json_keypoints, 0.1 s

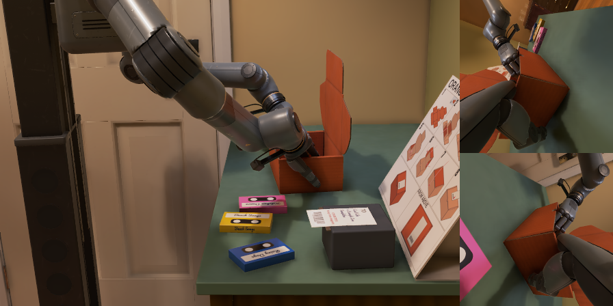R 494 -112 31, 55 7 -83, -3 100 7, 4, tips 17 37 123, 24 56 124, 6 57 124, -14 59 120. L 497 103 29, 53 -11 -84, 1 99 -12, 24, tips 17 -27 123, 25 -67 125, 6 -68 125, -14 -68 121. Base. Camera 243 -1475 544, 4 95 -31, 100 -6 -4
{"right": {"points": [428.4, -120.4, 130.6, 494.6, -123.3, 29.8, 494.0, -99.7, 31.5], "thumb": [16.6, 36.5, 122.9], "index": [24.3, 56.3, 124.1], "middle": [5.6, 57.1, 124.0], "ring": [-13.7, 58.9, 120.0]}, "left": {"points": [433.8, 116.3, 130.0, 497.3, 125.0, 26.2, 496.9, 80.9, 31.7], "thumb": [16.5, -26.6, 123.1], "index": [25.3, -67.0, 124.6], "middle": [5.6, -68.0, 125.0], "ring": [-14.4, -67.8, 121.3]}, "base": [0.0, 0.0, 0.000]}

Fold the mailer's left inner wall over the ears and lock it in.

{"right": {"points": [429.3, -121.2, 123.1, 494.3, -122.6, 21.8, 493.8, -102.7, 23.2], "thumb": [22.0, 59.6, 113.1], "index": [23.4, 43.3, 118.9], "middle": [5.6, 49.7, 121.3], "ring": [-13.8, 57.9, 119.6]}, "left": {"points": [431.9, 112.0, 115.0, 498.0, 128.1, 13.6, 497.9, 83.4, 16.3], "thumb": [16.7, -26.8, 123.1], "index": [24.8, -66.6, 124.6], "middle": [5.6, -68.0, 124.9], "ring": [-14.1, -67.9, 121.3]}, "base": [0.0, 0.0, 0.001]}
